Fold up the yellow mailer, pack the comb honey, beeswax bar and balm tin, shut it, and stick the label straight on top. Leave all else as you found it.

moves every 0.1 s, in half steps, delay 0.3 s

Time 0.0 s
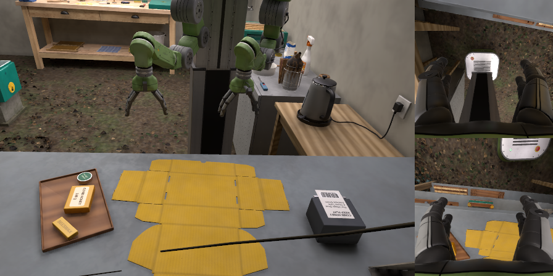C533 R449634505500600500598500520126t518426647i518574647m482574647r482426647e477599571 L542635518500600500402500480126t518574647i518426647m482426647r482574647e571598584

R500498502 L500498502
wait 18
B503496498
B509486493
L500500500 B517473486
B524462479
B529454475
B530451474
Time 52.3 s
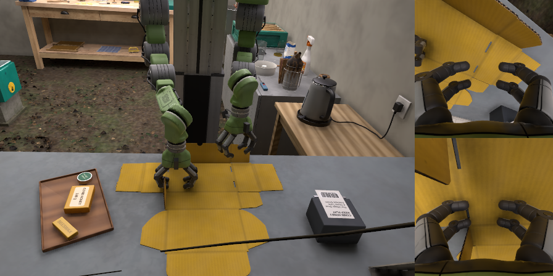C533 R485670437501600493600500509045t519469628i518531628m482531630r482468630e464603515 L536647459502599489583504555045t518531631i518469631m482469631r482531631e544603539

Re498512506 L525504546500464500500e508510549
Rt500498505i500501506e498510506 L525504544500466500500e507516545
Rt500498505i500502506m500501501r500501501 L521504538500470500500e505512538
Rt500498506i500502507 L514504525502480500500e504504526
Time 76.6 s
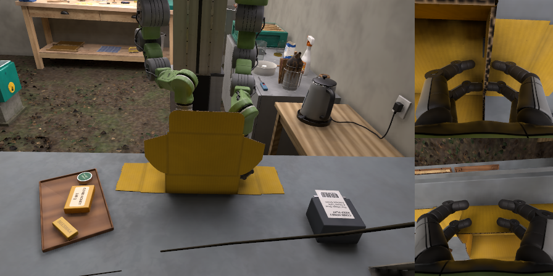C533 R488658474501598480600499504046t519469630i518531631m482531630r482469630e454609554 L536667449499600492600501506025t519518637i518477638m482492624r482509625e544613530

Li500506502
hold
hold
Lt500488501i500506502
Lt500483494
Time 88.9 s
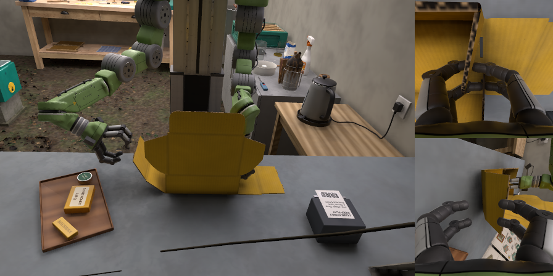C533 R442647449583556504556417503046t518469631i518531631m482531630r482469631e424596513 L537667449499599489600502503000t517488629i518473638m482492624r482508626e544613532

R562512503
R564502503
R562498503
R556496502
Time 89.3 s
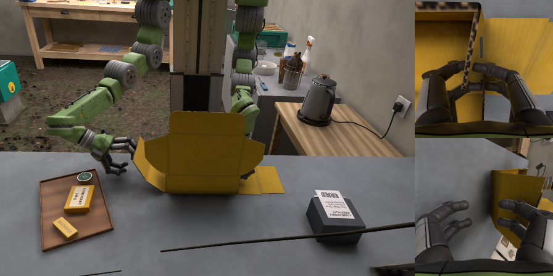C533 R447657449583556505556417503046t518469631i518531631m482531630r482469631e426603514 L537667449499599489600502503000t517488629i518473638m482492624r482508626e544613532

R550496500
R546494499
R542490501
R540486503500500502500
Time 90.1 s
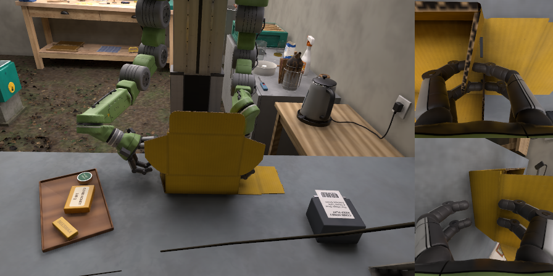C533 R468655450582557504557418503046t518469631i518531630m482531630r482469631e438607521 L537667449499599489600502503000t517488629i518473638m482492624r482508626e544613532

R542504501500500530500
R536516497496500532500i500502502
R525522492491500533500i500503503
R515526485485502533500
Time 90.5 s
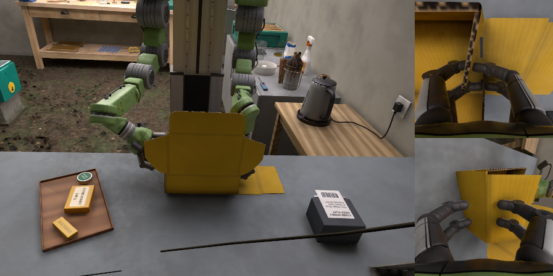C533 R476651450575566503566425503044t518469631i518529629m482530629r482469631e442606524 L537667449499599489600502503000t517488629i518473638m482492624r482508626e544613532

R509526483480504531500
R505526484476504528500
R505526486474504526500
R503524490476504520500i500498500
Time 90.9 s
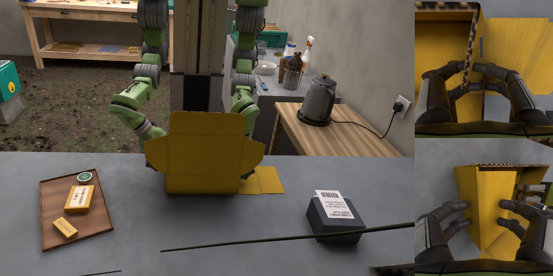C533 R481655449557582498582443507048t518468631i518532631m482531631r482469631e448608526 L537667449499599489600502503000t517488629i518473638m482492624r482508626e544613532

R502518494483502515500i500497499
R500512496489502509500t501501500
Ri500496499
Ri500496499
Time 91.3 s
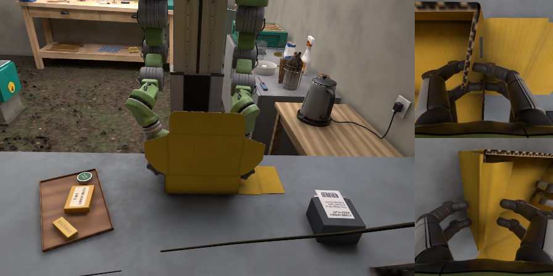C533 R482659446542589482591460513049t518468631i518534632m482531631r482469631e451613532 L537667449499599489600502503000t517488629i518473638m482492624r482508626e544613532

Ri500496499
hold
Rt499500500
Rt499499501m500498500
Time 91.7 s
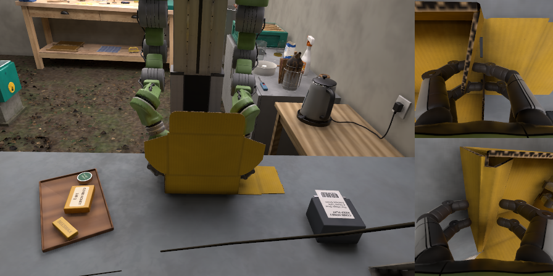C533 R482660445538590478592464514047t519469631i518532631m482531631r482469631e452614535 L537667449499599489600502503000t517488629i518473638m482492624r482508626e544613532

R500504498498500502500i500499500m500493500 L498528506
R498504496496500504500m500488500 L498524506
R496506496490502505500m500488500 L500518506
R492508495485504507500t500501499i500498499m500496499r500502499 L500510506
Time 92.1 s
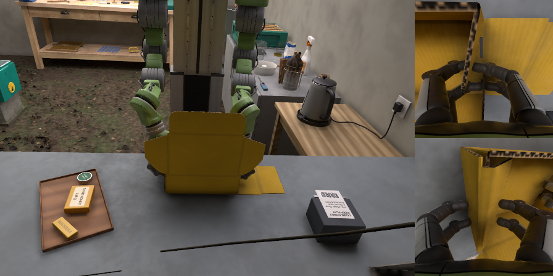C533 R482660445538590478592464514047t518468631i518531631m482530631r482469631e452614535 L537667449499599489600502503000t517488629i518473638m482492624r482508626e544613532

R490510497483504511500t500507498i500489496m500492495r500512496 L498506506
R490508497481506513500t500513495i500481492m500484490r500520492 L498504506
R490508499481506511500t500514494i500478490m500481488r500521490
R492508499481504511500t500509496i500485493m500486492r500516492 L500506504
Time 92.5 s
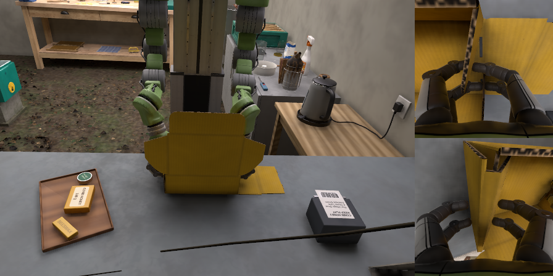C533 R481662444534589470594470515045t518468631i518530630m482522631r482470630e452616538 L537667449499599489600502504000t517487630i518473639m482492625r482508626e544613532

R496508500481504511500t500510498i500489498m500487495r500517493 Li500513499
R498508500483506511500i500493501m500488497r500516494
R500510502487506509500t500508499i500492500m500488497r500516495
R502516502491506507500i500491497m500486494r500515493
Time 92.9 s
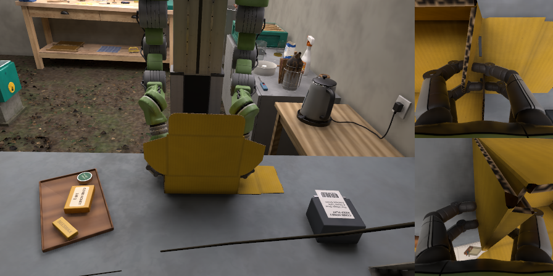C533 R478664443525587458597480515011t518483626i518510622m482509624r482484625e452620544 L537666450500599489600501504000t517487629i518472640m482492625r482508626e544613533

R502522502493504508500t500506499r500514493
R502528502495504508500t500504500i500494497m500489495r500512494
R502528502498504504500t500502500i500496498m500492496r500509495
R502528502500502502500t500501500i500500501m500494498r500507497
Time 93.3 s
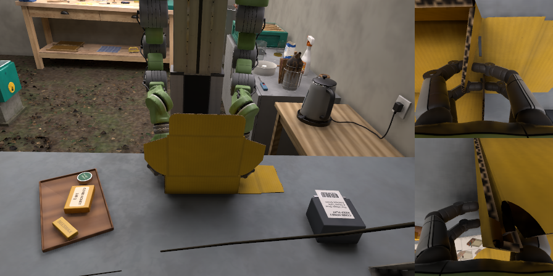C533 R478664442517584449598487513006t518486626i518508624m482508626r482486628e452622549 L537666450500599489600501504000t517487629i518472640m482492625r482508626e544613533

Rt501500500i500502502m500496499r500505499
R502522504502500502500t500499501i500503503m500497500r500503500
Rt500498501m500498500
R502520502500502500500i500502501r500502500
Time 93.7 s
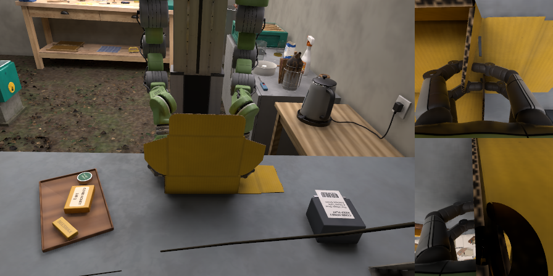C533 R478665442512583446599492511006t518486627i518508625m482508627r482486627e453623550 L537666450500599489600501504000t517487629i518472640m482492625r482508626e544613533

Ri500502501m500499500
R502518502r500501500
Ri500501500r500502499
R502520502498502504500t500504498i500494496m500492495r500508496
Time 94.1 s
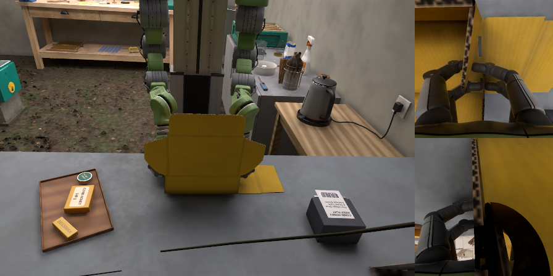C533 R478666442512584447599492510011t518484628i518511627m482508627r482486627e453622550 L537666450500599489600501504000t517487629i518472640m482492625r482508626e544613533

R502522502497506508500t500509495i500487492m500486491r500515492
R502522502m500486491
R502522502496504504500t500511496i500486494m500481490r500519491
hold
Ri500486493m500480489r500519490
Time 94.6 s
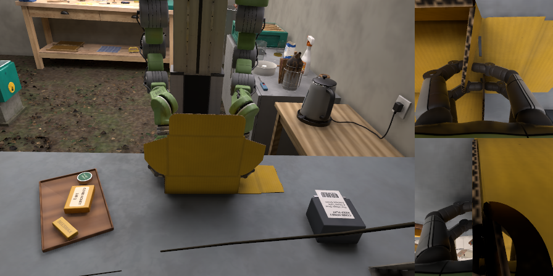C533 R478666442510584447599494510007t518486627i518509626m482508627r482487627e453622549 L537666450500599489600501504000t517487629i518472640m482492625r482508626e544613533

R500502498500500500500t500510494 L500500498500500500500
hold
Ri500486491r500519488 L500502500
hold
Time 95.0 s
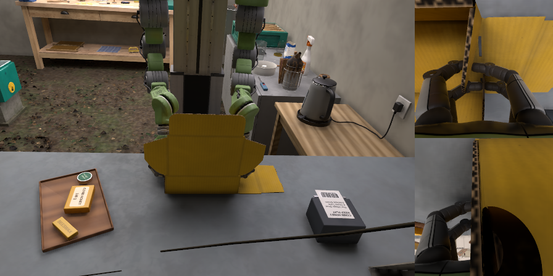C533 R477666442509584447599496509005t518488628i518509627m482509629r482488629e453622549 L537666450500599489600501504000t517487629i518472640m482492625r482508626e544613533

hold
R503518508498506506500e501492508 Le500488500
R505530510495512510500 L500502502
R503536510497512512500
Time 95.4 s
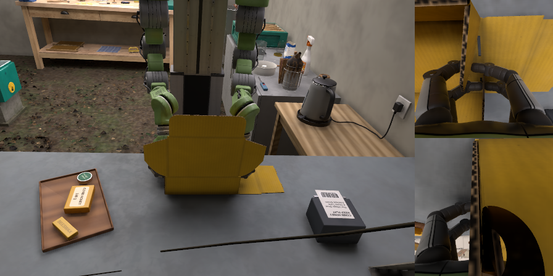C533 R477666442509585448599495510005t518487629i518508627m482508629r482487629e453622549 L537666449499599489600501503000t517486629i518471641m482492625r482508626e544613533

R503540510499512512500
R501542510497512512500
R501542510497510510500
hold
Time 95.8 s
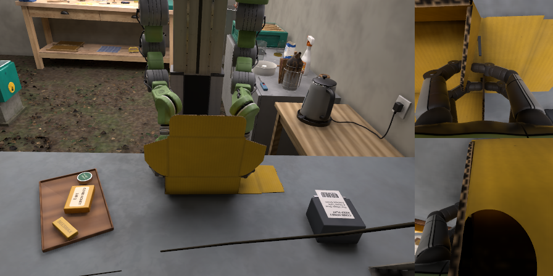C533 R477666442504584446600500507005t517487629i518508627m482509629r482488629e454620549 L537666450500599489600501504000t517486629i518471641m482492625r482508626e544611533

hold
hold
Lt500494494i500507499m500505497r500495497
Lt500499500i500501500m500501500r500499500
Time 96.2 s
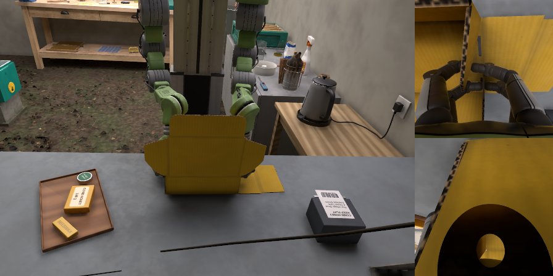C533 R478666442497583445600505502005t518486628i518507626m482508628r482487629e455620548 L537666450499599489600501504000t517486629i518471641m482492625r482508626e544611533

Lt500501500i500499502m500499500r500501500
Lt500502500i500499504m500498500r500502500
Lt500502500i500498505m500497500r500503500
Lt500502500i500496505m500497500r500503500
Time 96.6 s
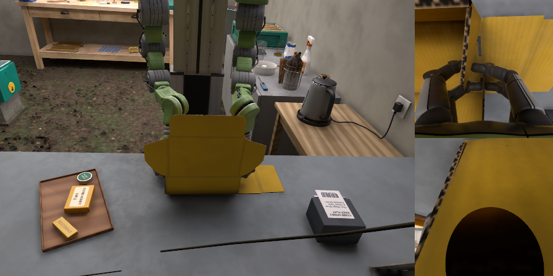C533 R478666442496583444600506501005t518486628i518507625m482508628r482487629e455621549 L537666450499599489600501504000t517486630i518471641m482492625r482508626e544611533

Lt501519501i500483505m500490503r500510502
Lt501535499i500470503m500484504r500516503
Lt501535501i500458501m500481506r500518504
Lt501523501i500455497m500487502r500512502
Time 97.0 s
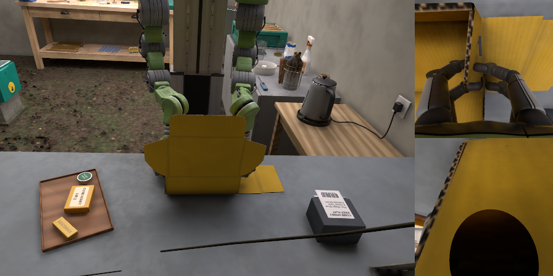C533 R478666442496583444600506501005t518486628i518507625m482508628r482487629e455621549 L537665450499599489600501504001t517490631i518472644m482489625r482511626e544611533

Li500460493m500494501r500506501
Li500475492
Li500489495
Lt500501498i500508502
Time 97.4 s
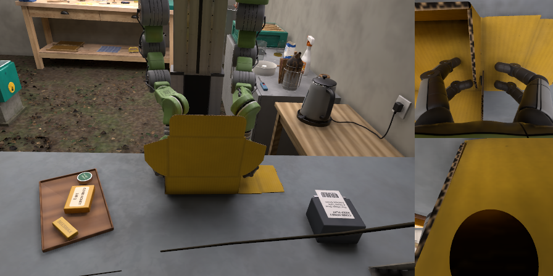C533 R478666442496583444600506501005t518486628i518507625m482508628r482487629e455621549 L537665450499599489600501504058t518525632i518450648m482473631r482527630e544611533

Li500520506
Li500522505
Lt500499498i500519504
Lt500498498i500518503
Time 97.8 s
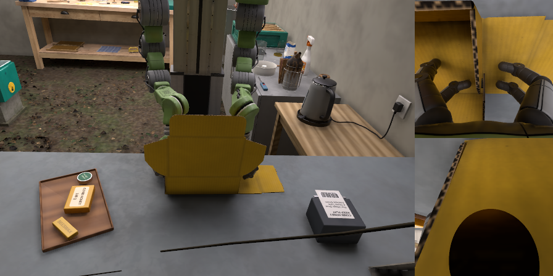C533 R478666442496583444600506501005t518486628i518507625m482508628r482487629e455621549 L537666450500599489600501504095t519531632i518420641m482470631r482530630e544611533

Lt500499500i500517503
Li500517502
Lt500500501i500516502
Lt500501502i500515502
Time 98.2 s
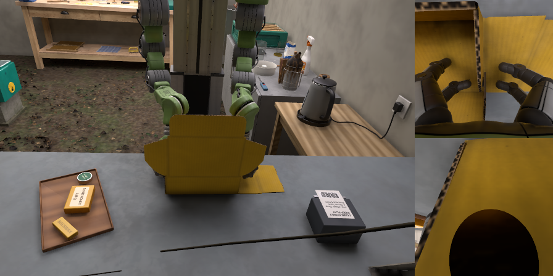C533 R478666442496583444600506501005t518486628i518507625m482508628r482487629e455621549 L537666450499599488600502504079t519530629i518435645m482470631r482530630e544611533

Lt500500501i500514502
Lt500500501
Lt500501501i500513502
hold
Li500512502
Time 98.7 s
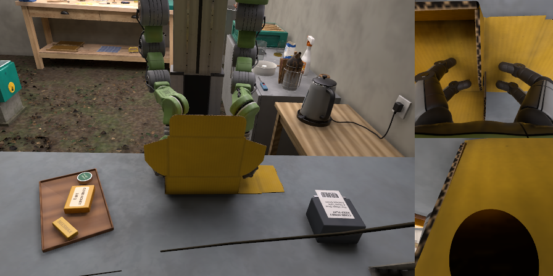C533 R478666442496583444600506501005t518486628i518507625m482508628r482487629e455621549 L536665450498599488600502504072t519531631i518442646m482470631r482530630e544611533

hold
Li500512502
hold
hold
hold
Li500511502
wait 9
Li500510501
hold
hold
hold
hold
hold
hold
Li500510501
hold
hold
L504506500
L504500500
L504488502i500508500
L504474502
L504456502i500497499
